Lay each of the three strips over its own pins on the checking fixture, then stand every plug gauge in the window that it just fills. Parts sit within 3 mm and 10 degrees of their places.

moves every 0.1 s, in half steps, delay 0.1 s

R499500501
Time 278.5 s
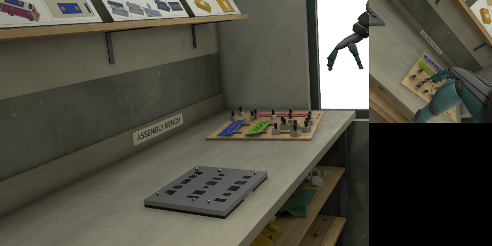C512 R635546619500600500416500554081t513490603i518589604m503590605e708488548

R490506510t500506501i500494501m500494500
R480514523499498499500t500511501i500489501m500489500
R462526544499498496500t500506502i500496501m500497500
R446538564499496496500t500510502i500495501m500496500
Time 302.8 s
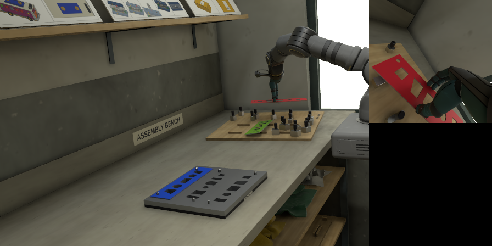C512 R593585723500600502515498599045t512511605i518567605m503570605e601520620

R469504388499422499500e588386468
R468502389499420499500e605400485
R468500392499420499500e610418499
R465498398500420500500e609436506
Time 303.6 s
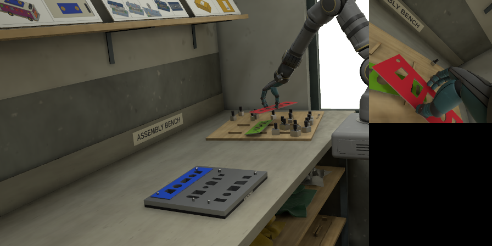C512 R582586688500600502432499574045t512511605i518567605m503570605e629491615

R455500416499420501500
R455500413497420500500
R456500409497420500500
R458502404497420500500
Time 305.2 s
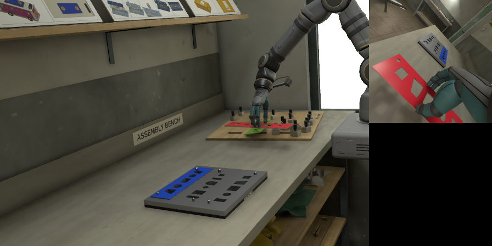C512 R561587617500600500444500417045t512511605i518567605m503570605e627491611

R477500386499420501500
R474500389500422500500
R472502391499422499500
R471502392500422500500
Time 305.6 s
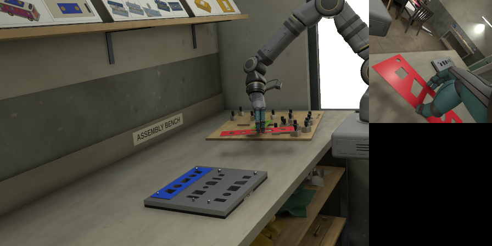C512 R557587597500600499486499401045t512511605i518567605m503570605e619494609

R469500391499422501500
R468500392499422501500
R468500392500422500500
R469500393500422500500
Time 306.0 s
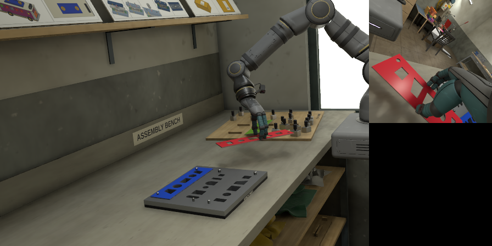C512 R552587580500600499530499405044t512511605i518567605m503570605e609501605

R471500395500424500500
R472500396499426501500
R473500406499432501500
R477500419500440500500t500494501i500502501m500498501
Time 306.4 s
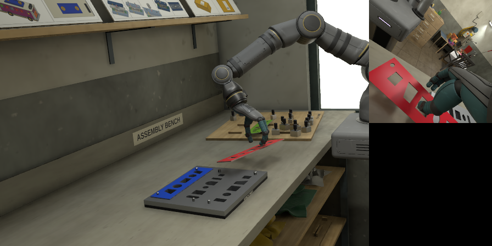C512 R547587562501600499568499426028t513522604i518561605m503565605e597512597

R484500443500456500500
R492500469
Ri500501500
hold
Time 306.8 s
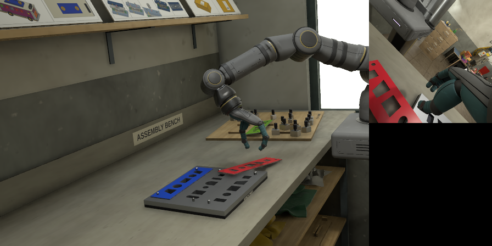C512 R544587551502600499586498448032t513517604i518563606m503563606e591523587

hold
R503502517496508501500t500499500
R504508535493516504500t500494500i500506500m500506500
R506512558489526505500t500488500i500512500m500512500
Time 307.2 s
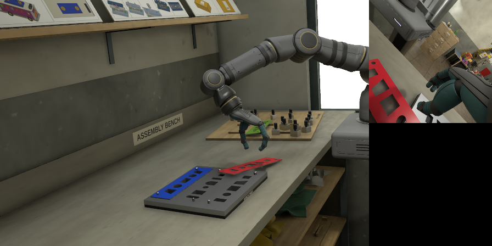C512 R544588551501600499586498449034t513516604i518563605m503563606e591523587

R506516569487532507500t500485500i500514500m500515500
R506516567486532505500t500489500
R505514557489528505500i500505500
R504508538
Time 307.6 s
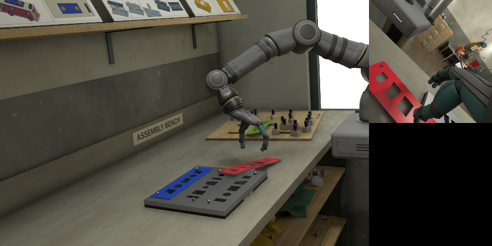C512 R544590559498600493578498438058t513504605i518575606m503575606e594516597

R501502521496510501500
hold
hold
R501500501
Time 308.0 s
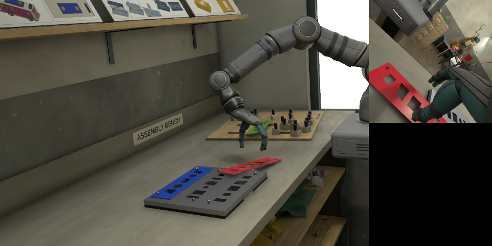C512 R545591565495599489571496430065t513501605i518578606m503578606e596514601

hold
R503506503
R503516506
R503530506500498500500
R503542503
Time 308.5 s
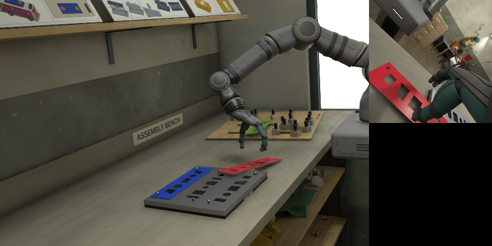C512 R545592565495599489571496430065t513500605i518578606m503578606e596515601

R501548501
R499546499
R499540499
R500530497
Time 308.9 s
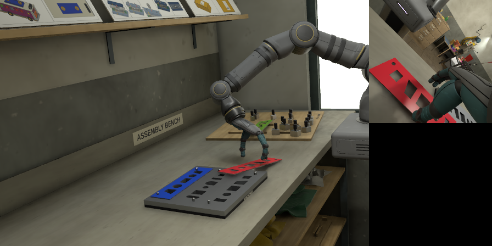C512 R545599565496599489572496431065t513500605i518578606m503578606e594518601

R500520500
R500510500
hold
hold
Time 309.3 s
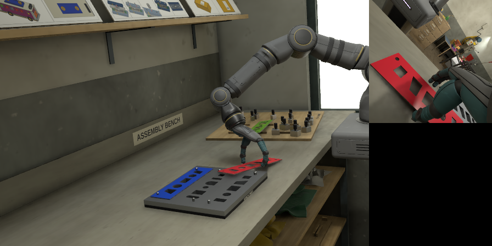C512 R545604565495599489572496431065t513500605i518578606m503578606e593521601

hold
Rt500502500i500498500m500498500
Rt500508500i500493500m500492500
Rt500512500i500489500m500488500
Rt500511500i500489500m500488500
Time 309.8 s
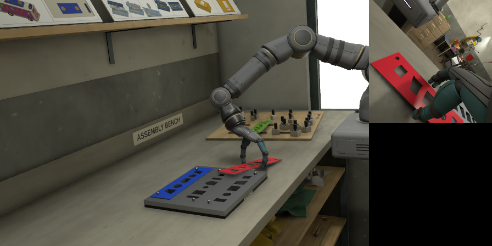C512 R545604565495599489572496431057t513504605i518574606m503574606e593521601

R501500501t500502500i500500499m500500499
Rt500505500i500499500m500501499
Rt500505500
R501502501t500508500i500497500m500497500
hold
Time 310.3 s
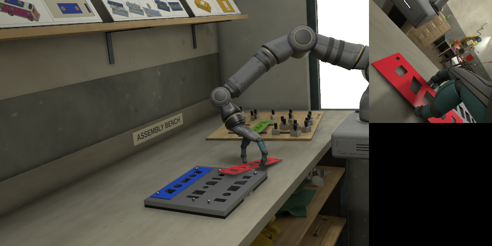C512 R545603565495599489572496431050t513508605i518570605m503571605e593521601

Rt501509500i500496500m500496500
Rt501508499i500496500m500496500
Rt501508499i500495500
Rt501509499m501495500
Rt501510499i500494499m501495499
Rt501511498i500493499m500494499
R501494501t501513498i500492499m500494499
R501476501
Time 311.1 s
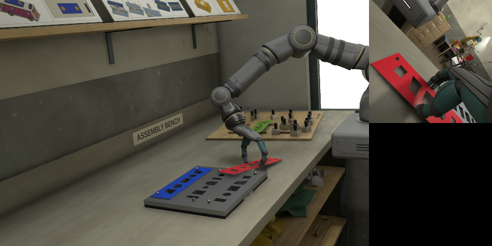C512 R545603565495599489572496431045t513512605i518568605m503570605e593520601

R501448501
R501420499
R502412484504490499500
R505424462511476495500
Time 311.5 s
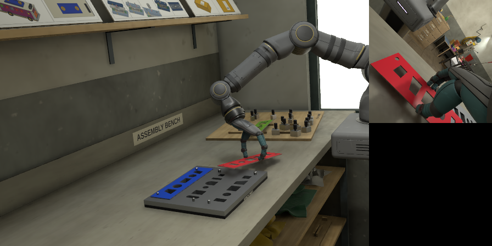C512 R545597564495599489572496431045t513511604i518568605m503570605e595517601

R507450441516464493500
R507478435517462492500
R507494449513470493500
R505500470509482494500
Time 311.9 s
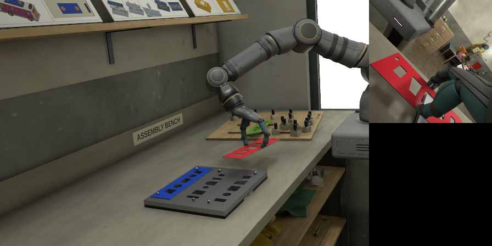C512 R545587558499600495580498440045t512511604i518568605m503570605e594517593

R503500489
hold
hold
hold
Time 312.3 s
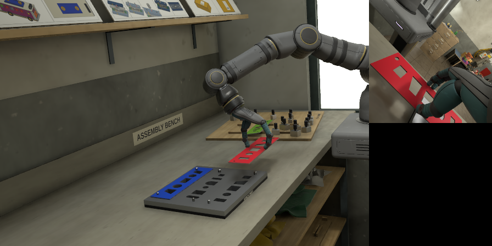C512 R546587553502600500586498449045t512511604i518568605m503570605e592520589

B500504500
B500515500
B500531500
B500545500
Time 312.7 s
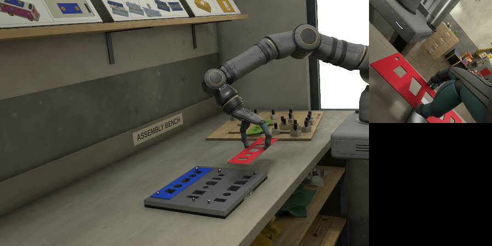C512 R545587551502600499586498449045t512511604i518568605m503570605e591520587

B500554500
B500558499
B500556499
B500549500
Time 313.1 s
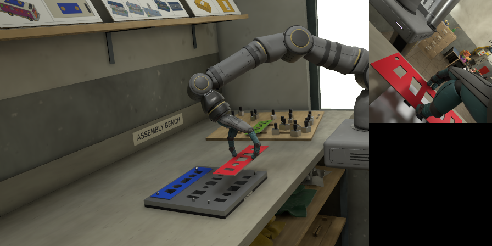C512 R534587534502600500586498449045t512511604i518568605m503570605e580520569

B500536500
B500520500
R503498506499500501500
hold
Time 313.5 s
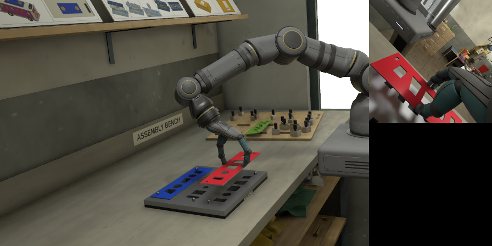C512 R526588520502600500586498449045t512511604i518568605m503570605e573520556

R501498501
hold
hold
hold
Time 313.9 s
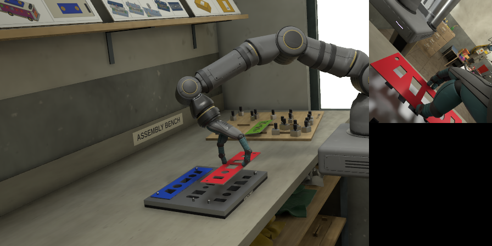C512 R526587520502600499586498449045t512511604i518568605m503570605e573520556

R501502501
R501520499499500501500
R500540497
R500552497497498503500
R499550499
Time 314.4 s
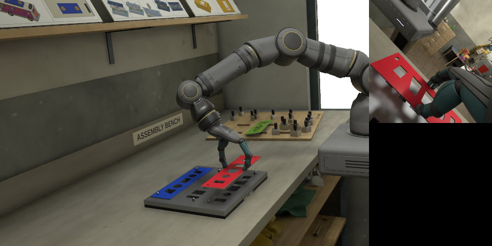C512 R526591520501600499586498449045t512511604i518568605m503570605e572521556

R500536500
R501520501
R501508501
hold
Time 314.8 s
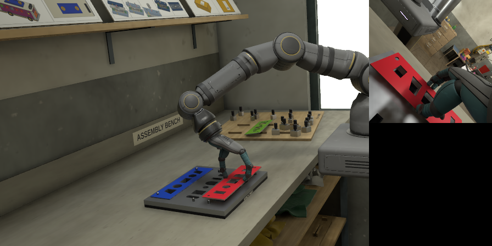C512 R526597520500600498586499450045t512511604i518568605m503570605e571524556

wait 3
R501500501500502500500
R500502500
hold
R500502500
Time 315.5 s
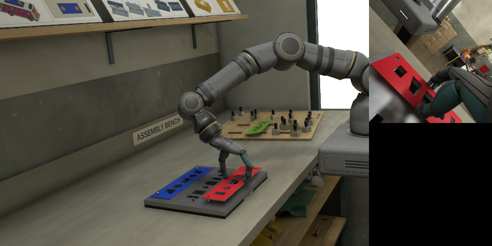C512 R526598520500600498586499449045t512511604i518568605m503570605e571524556

R501502501
R500504503
R500504503
R500506503
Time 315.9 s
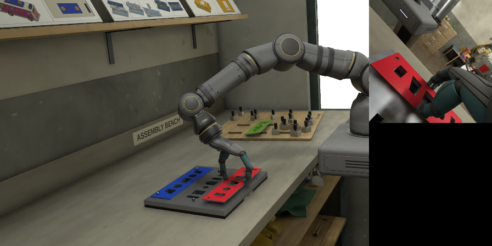C512 R526598519500600498586499449045t512511604i518568605m503570605e571525556

R501504501
R501506501
R501506501
R501508501
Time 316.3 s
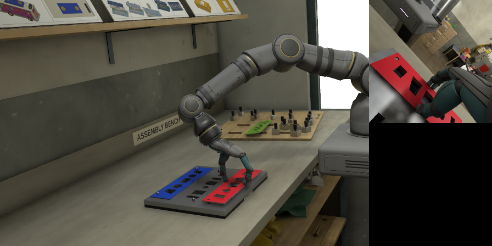C512 R526600519500600498586499449045t512511604i518568605m503570605e570525556

R501506501
R501506501
hold
hold
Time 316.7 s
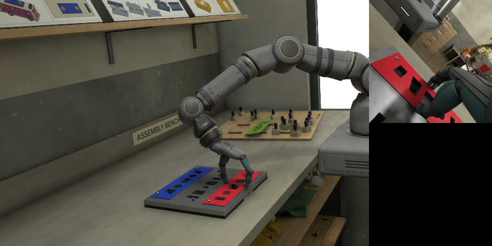C512 R526601519500600498586499449045t512511604i518568605m503570605e570526556

hold
R500500503t501514498i499492499m500494499
Rt501509499i499495500m500496499
Rt501500500i500501500m500501500
Rt500494500i500505500m500503500
R501500501t500493500i500506500m500504500
Rt500492500
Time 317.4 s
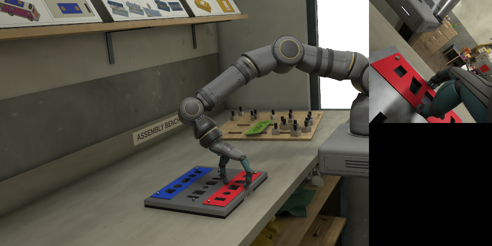C512 R526601519500600498586499449046t512511604i518569605m503571605e570526556

Rt501494500
Rt501497500
R501494501t501500500
R501478501t500502500
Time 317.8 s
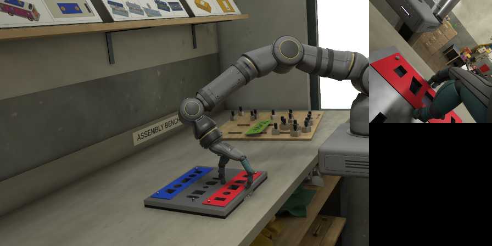C512 R526601519500600498586499449058t513503604i518574605m503574605e570526556

R503456506500502500500
R507440527500514500500
R515436553501528499500
R521452588503548500500
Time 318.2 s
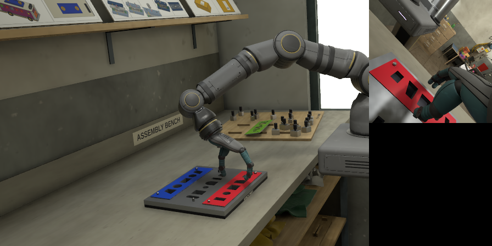C512 R527595521500600499584499446056t513505604i518574605m503574605e571523557

R531474615503562500500
R535490634503572500500
R537498639504576499500
R537500642504578499500
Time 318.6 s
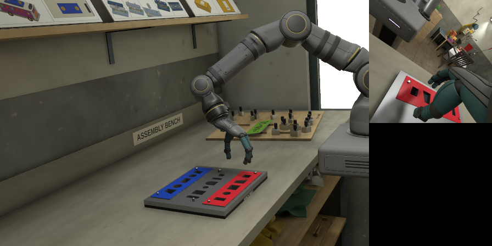C512 R530591536499600500565500424056t513505604i518574605m503574605e580509569

R537502642504578499500
R537500642504578499500e566456539
R536500641504578499500e560464531
R536500641504576499500
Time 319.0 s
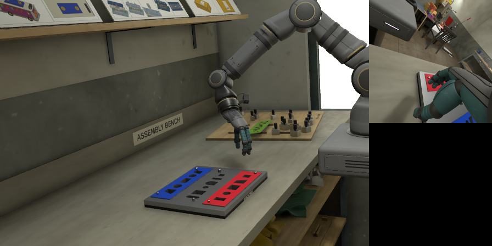C512 R537591562500600502521502402056t513505604i518574605m503574605e591501578

R536500641504576499500
R537500642506576500500
R537500642504578499500
R536502641504578499500
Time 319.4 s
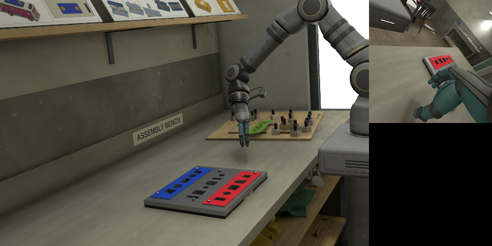C512 R542591582502600504483504402056t513505604i518574605m503574605e600496583

R536502641503578497500
R536502641503578497500
R536500641501578496500
R534500642501576496500
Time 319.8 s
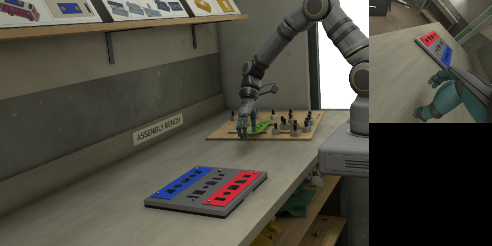C512 R549591608506600504438506422056t513505604i518574605m503574605e606496587

R536500643501576496500
R536502643501576496500
R536502641501578496500
R536502641501578496500
